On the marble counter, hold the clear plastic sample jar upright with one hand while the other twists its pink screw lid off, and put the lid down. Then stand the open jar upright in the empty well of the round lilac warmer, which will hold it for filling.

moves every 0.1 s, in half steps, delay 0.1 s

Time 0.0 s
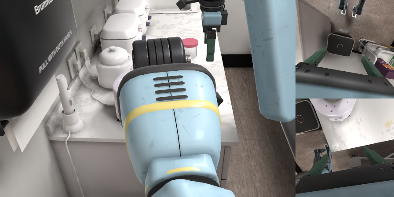C535 R540599456499600500511500599110e616557461 L501601345500600501489501401110e513563270

hold
R500504514502504502500
R501512534504510503500
R500520561505518507500
R500528587510526513500
R500532603512532515500
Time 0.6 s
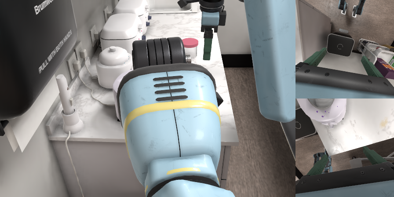C535 R540603468494600505524497597110e619561463 L501601345500600501489501401110e513563270

R500534609512534515500e517518506
R501536613512534515500
R503534615514534514500
R503534613514534514500
R501534613514534514500
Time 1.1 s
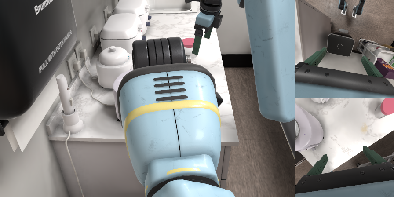C535 R540612495485597517550493586110e622566465 L501601345500600501489501401110e513563270

R501536613514534514500
R501534613514534514500
R501534615514534516500
R503534615514534516500
R503534615514534514500
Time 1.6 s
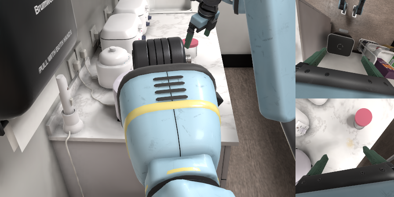C535 R540621525480592533575493565110e619572469 L501601345500600501489501401110e513563270

R503534615514534514500
R503534611514534514500e461532521
R502530607514532514500
R502524589512528513500
R503518564509520509500
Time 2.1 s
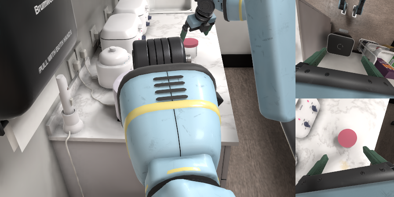C535 R541630554481585549592498539110e610581475 L501601345500600501489501401110e513563270

R501510538507512505500
hold
hold
R500498500
R500500502500500500494
R497508508
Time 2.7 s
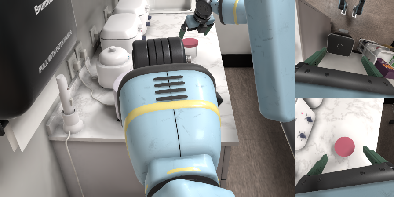C535 R541631561482583553595500532110e606587477 L501601345500600501489501401110e513563270

R494524519
R493532523
R493532521
R492526519
R492526519
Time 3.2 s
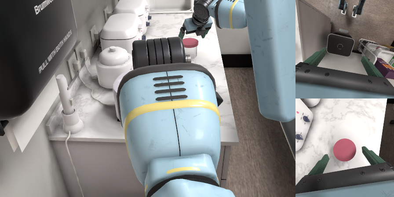C535 R540638566482583553595500532104e600595479 L501601345500600501489501401110e513563270

R494528519
R497528521
R494526519
R495516511
R497508504
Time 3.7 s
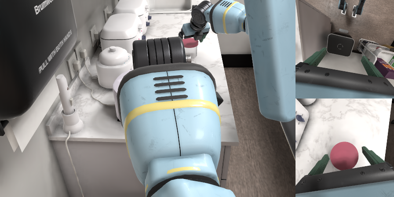C535 R539645570482583553595500532104e594596479 L501601345500600501489501401110e513563270

hold
R500500500
R500498500500500500466
hold
hold
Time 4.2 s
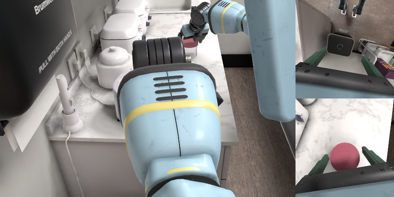C535 R538645571482583553595500532091e593596479 L501601345500600501489501401110e513563270

hold
hold
hold
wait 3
Le490514503
Le480532505
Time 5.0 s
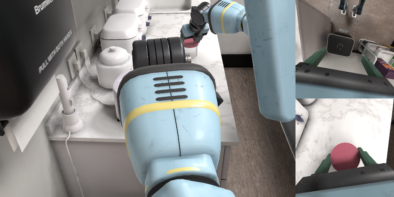C535 R538645571482583553595500532078e593596479 L501601345500600501489501401110e513563270

Le479538509
Re502496500 Le479542511
R500498498500498500500 L503502504e480542515
R501484492500494500500 L510514517504496497500e480542519
R500470484500490500500 L518526528505492493500e486534518
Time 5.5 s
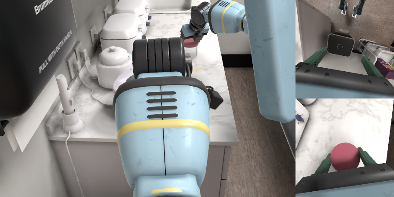C535 R538645570482583553594500533078e593596479 L501601345500600501489501401110e507572272

R500470482500490500500 L520526526505492493500
R500482482500492500500e526514501 L517520520503494496500
R496490482500492500500e522508499 L513516518503496496500
R493490481500492500500e520494497 L511516519503496496500
R496490482500492500500e516482498 L510516517503496496500
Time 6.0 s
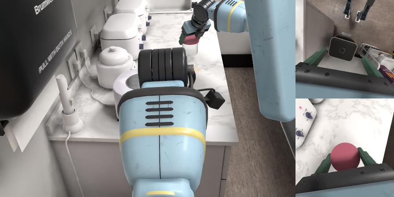C535 R538639565477583551591500542078e601598479 L506608352506600505496506400110e505579276

R500488484500492500500e518476496 L510516517503494496500
R500490482500492500500 L513516518505494495500
R500490482498492500500 L513516518
R496492468498486500500 L518528530507492493500
R494494442500474500500 L533548552511484488500
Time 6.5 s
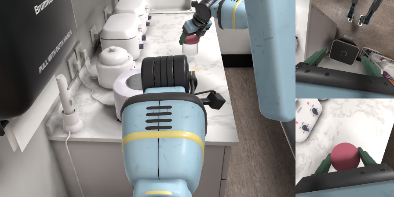C535 R537636561473583549588500548078e605593478 L509612357509599509500509400110e504581278

R496496422500466500500 L546566571514480484500
R496498412498464500500 L549570578516478482500
R492502410498462500500 L549572580518478481500
R492502410498462500500 L549572580518478481500
R492500410498462500500 L547568576518478481500
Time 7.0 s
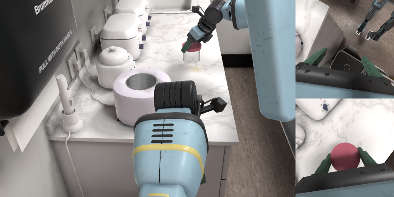C535 R535636537458583537566500575078e621580472 L522631378522594527524521405110e502596288

R492498410498462500500 L542556571520476481500
R490500409500462500500 L533544562519474479500
R490500409500462500500 L523530549519474479500e498542498
R492500408498462500500 L517522540519472479500
R494500408498462500500 L513516535521472479500
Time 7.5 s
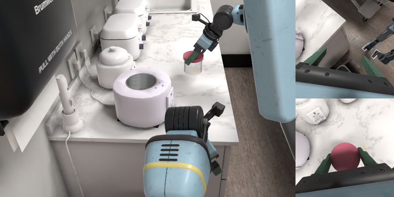C535 R534637513448583521537500593078e630579467 L530642393530583548550529418110e502609292

R492496410500462500500 L511510535521474479500
R492500408500462500500 L508508531519474477500
R494500410500462500500 L508506529519474477500
R494500410498462500500 L508504527519474479500
R494498410498462500500 L506504527519474479500
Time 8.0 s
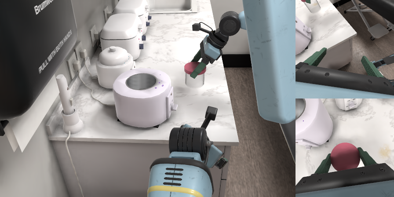C535 R532636489444583502503500600078e636580465 L532644402531566569574530439110e502619289

R496500410498462500500 L504504528519474477500
R496500410500462500500 L503502526519474477500
R496500410500462500500 L503500524519474479500
R496500408498462500500 L503500522519474479500
R498500409498462500500 L501500522519474479500
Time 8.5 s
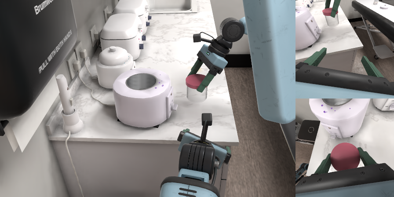C535 R532637467446583485472500596078e637583465 L533645408524548584589523461110e504628287

R498500409500464500500 L501498522519472479500
R498502411500464500500 L501498522519472477500
R498504413500464500500 L501500522519474477500
R497510420498466500500 L499498520519476479500
R499520436498474500500 L498498516516478484500
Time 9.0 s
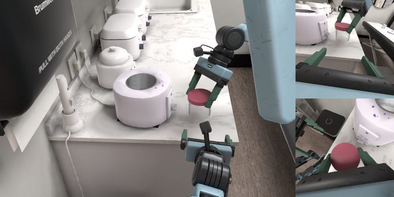C535 R531638441455583466440500580078e632587470 L532644414508527596599506490110e515652289

R500534458500486500500 L500498512513484488500
R501538478500494500500 L501498508507490493500
R501532490
R500520498
hold
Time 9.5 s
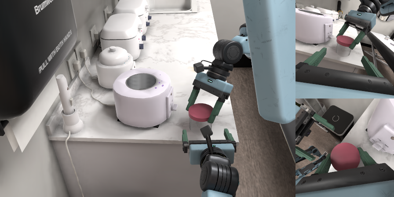C535 R531645435457583463434499575078e629588471 L532644416502521598600500498110e521660291

R500508502 L500502500
hold
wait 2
R500500502500500500500
hold
hold
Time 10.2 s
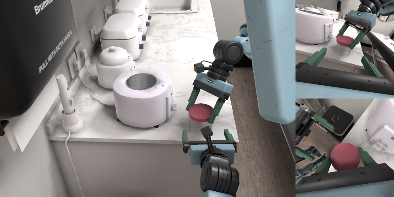C535 R531645435457582463434499575078e629588471 L532644416502521598600500498110e521660291

hold
R500502500500500500517 L500500500502500500492
hold
hold
hold
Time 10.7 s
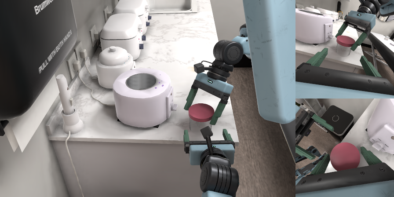C535 R531645435457582463434499575095e629588471 L532644416502520598600500498102e522660290

hold
R500498502503514494500
R501496504508532487500
R503494506511548480500e479458495
R505494505511558474500e466454499
R504494503510562472500
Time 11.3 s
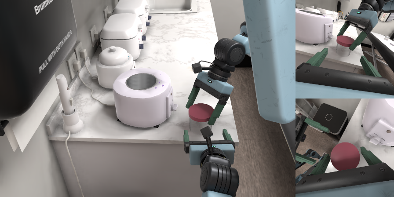C535 R531644436459589479456500590095e625581471 L532644416502520598600500498102e522660290

R503494504508560473500 L499502506
R503496504504554473500 L500504514
R502498502501550474500 L501506520
R502498500501548474500e432536523 L499506520
R500498500499550476500 L498508527
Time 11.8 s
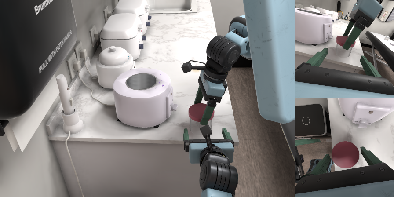C535 R532643436476597499501501600095e612583475 L532645418502521598600500498102e522660292

R500500500495556476500e449510509 L499512540
R502500500493562479500 L501514550
R502500500494570483500e471464492 L500514557
R500498500494582489500 L500514557
R498500500495594495500 L502514556
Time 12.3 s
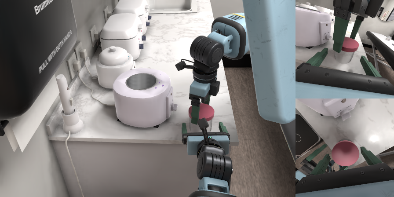C535 R533643436498600502559500581095e599581476 L532648431502520598600500498102e525657304

R500500500498598500500 L502512546e507482539
R500500500500598502500 L500506530e498480527
R500500500500598500500 L500502512e498488512
R500500500500590500500 Le501496504
R500500500500570500500 L500500500
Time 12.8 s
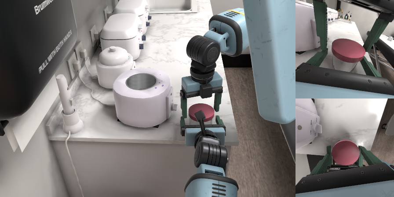C535 R533643436500600500599500512095e599575473 L532650440502520598600500498102e526654310

R500500500500546500500
R500500500500522500500
hold
hold
R504502501500498500474 L502500500500500500460
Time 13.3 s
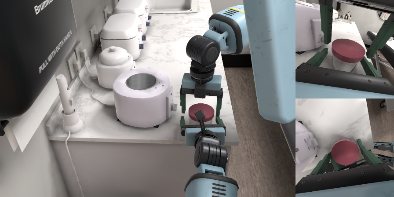C535 R533643436500600500597500475095e599571472 L532650440502520598600500498102e526654310

R508504503 L504500499500500500460e494494501
L502500500500500500468
R502502502 L500500500
L498502500
R502502502500498500500
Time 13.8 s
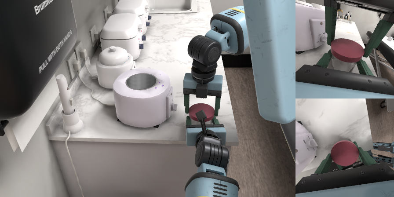C535 R533643437500600500597500476079e600572472 L533650440502520598600500498071e525653310

R502502502500486500500
R502502502500468500500
R502502500502444498500
R502502500500424498500
R502502500500404498500
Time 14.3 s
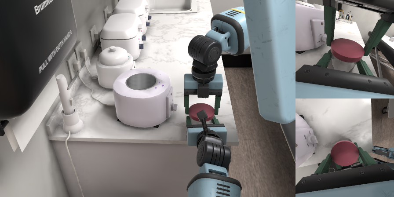C535 R533643437499600500600501494079e600574473 L533650440499520598600500501070e527655311

R504500499500392500500
R502500500498388500500
R502500500498388498500 L498502498498500500500
R502500500500390498500
R502500500500392498500
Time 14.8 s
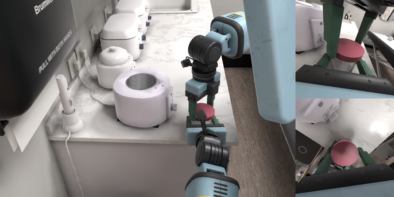C535 R534643437499600500556500583079e600584477 L533650440502521598600500498070e526653311

R502500500500392498500
R502500500500392498500
R502500500500392498500
R502500500500390498500
R502500500499390496500
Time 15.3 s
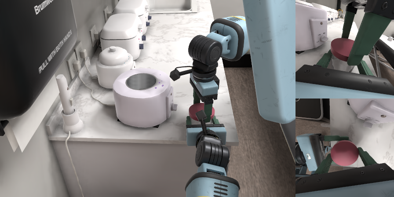C535 R533643437499600500460499592079e599590478 L533650440502521598600499498070e526653311

R502500500499392496500
R502500500500392498500
R502500500500392498500
R502500502499392496500
R502500502499392496500
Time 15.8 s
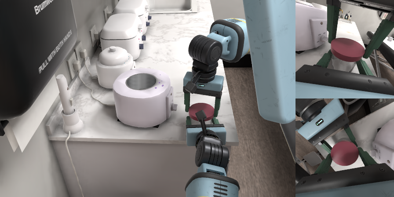C535 R533643437498600500401498517079e599593479 L533650440502521598600499498070e526653310

R502500502499390496500
R502500502500390498500
R502500502500392498500
R502500502502392498500
R502500502501392496500
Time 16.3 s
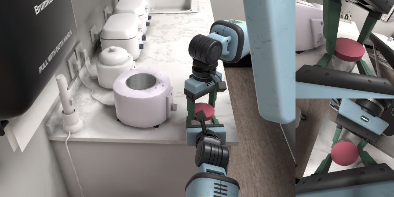C535 R533643437498600499433498426079e598596479 L533650440502521598600499499070e526654310

R502498502501392496500
R502498502502406498500 L498502500
R502498502502422498500
R502498500500442500500
R500494500500460500500
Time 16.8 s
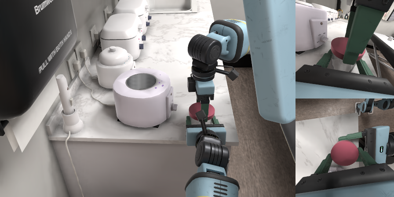C535 R534642437500600500511500401079e598595479 L533650440502521598600500498070e526653311

R500490500500480500500
R500488500
hold
hold
hold
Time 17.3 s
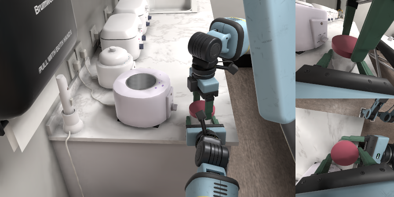C535 R534641437500600500524500403079e598594479 L533650440502521598600500498070e525653310

R501488506500512500500
R504478516500528500500
R513484535500546500500
R519496552500556500500
R517502552500552500500e504608499
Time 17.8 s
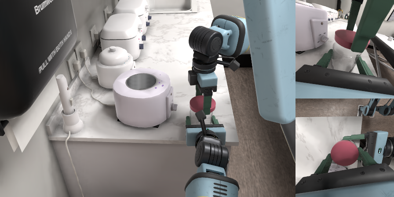C535 R536637442499600500499500400079e599610480 L533650440502521598600500498070e525653310

R514502545502544498500e512550496
R515502538504540497500e520516497
R515502538502540500500e526504497
R516504540500540500500e534500497
R514502543500544500500e534498497
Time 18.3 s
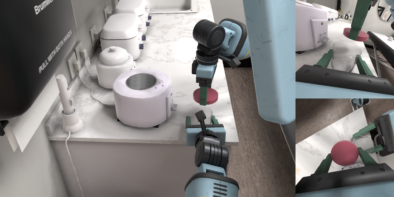C535 R540638454500600500460500408079e605617479 L533650440502521598600500498070e525653310

R514504543500546500500e530500496
R514516545502554500500e529510494
R516532544502564500500e533522492
R512552533500568500500e531520490
R509570521500566500500e533518490
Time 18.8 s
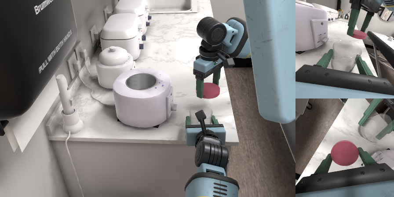C535 R544643465499600500420499440079e614620477 L533650440502521598600500498070e525653310

R503572510502556500500
R503562504502544500500
R500544502500526500500
R500528500
R500514500
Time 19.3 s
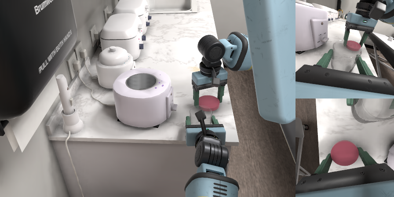C535 R544658467500600500403500476079e618624476 L533650440502521598600500498070e525653310

hold
hold
R498500500500500500500
hold
hold
hold
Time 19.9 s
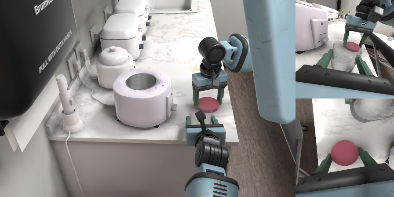C535 R544659467499600500403499476079e619624475 L533650440502521598600500498070e525653310

R500500502500500500510
hold
R500500500
R500492498500502498500
R500476498498508498500
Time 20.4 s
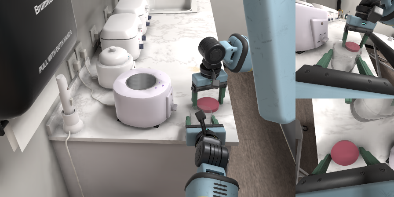C535 R544658467499600500403499477089e619624476 L533650440502521598600500499070e525653310

R500452498494516501500
R499428496490526501500
R494422483486536502500
R485432462482546504500
R478456444480552505500
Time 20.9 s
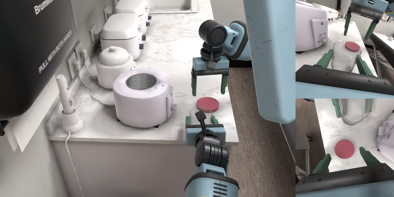C535 R543641463495599490400496505089e614621477 L533650440502521598600500498070e525653310

R475478431480554505500
R473492423480554505500
R473498423478554505500
R472506427478552505500
R473514433482546504500
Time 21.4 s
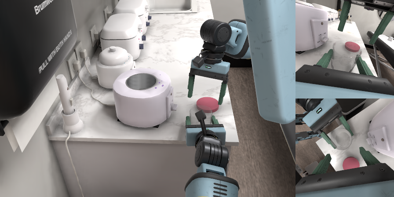C535 R537638445484596478412497548089e612619478 L533650440501521598600500499070e526653310

R481522450486534502500e502496500
R490530473492518501500e510502499
R497528492e512506498
hold
R500502500500500502500
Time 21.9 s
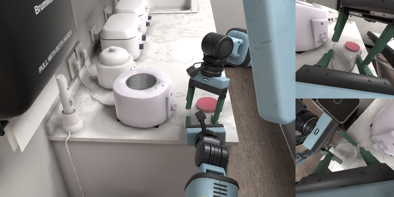C535 R533644436478594474424500565089e612619478 L533650440502521598600500499070e525654310

hold
R500500500500500500470 L500502500500500500535
hold
hold
hold
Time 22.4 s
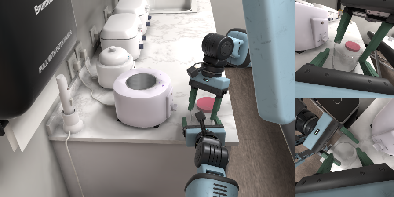C535 R533644436478594474424500565070e613619478 L532651440501521598600500499099e526654310

hold
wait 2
R498490502500502500500 L501498492
R498472502500506500500 L501494476
R496446503500508500500 L500486456
R494424501500512500500 L497478436
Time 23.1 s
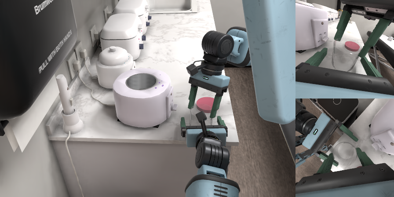C535 R533641437477594475425500567070e612618478 L533650438502521598600500498105e525655308

R492408503500514500500 L498472424e475506437
R493402505500516500500 L499468417
R481406511500520500500 L499464419
R464414519500524500500 L498466426
R442432532500530500500 L498472442
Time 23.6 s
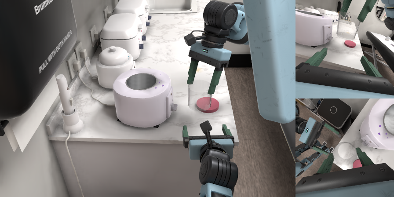C535 R530616439473594478437500578070e601604480 L533642416501521598600500499105e519657289

R425458542500534500500 L499480460
R416482550502534500500 L499488478
R410496552502534500500 L499494492
R408500553502534502500
R408502553500536502500e450468489
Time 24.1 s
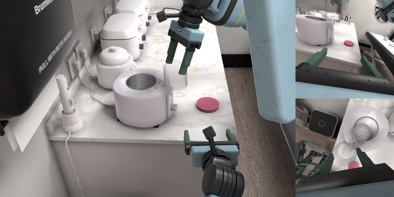C535 R511607449469594486460501592070e592593479 L532638408501521598600500499105e517657285

R414504550500534502500
R420504547502530502500
R433502539502526502500
R451502529502518502500
R472502518502510502500
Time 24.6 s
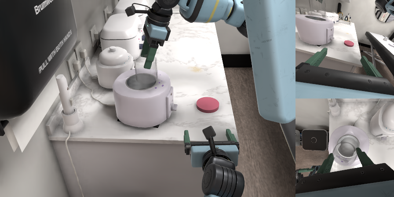C535 R489607461466594496488500599070e579584474 L532638408501521598600500499105e517657285

R489502508500504500500
hold
R502500500500500500500
hold
R500510500
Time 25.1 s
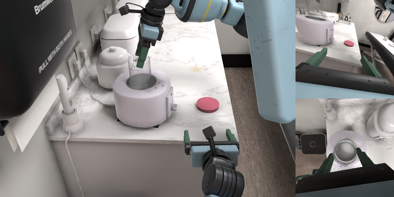C535 R486607463466594498493500600070e576583473 L532638408501521598600500499105e517657285

R498530500
R498550502
R500562502
R500564500
R500556498
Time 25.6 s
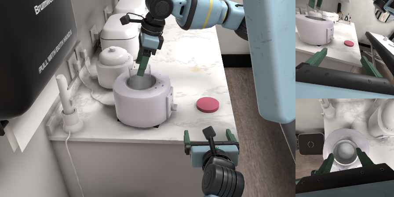C535 R486617464466594498493500600070e578586475 L532638408501521598600500499105e517657285

R502542500
R502528500
R500514500
hold
hold
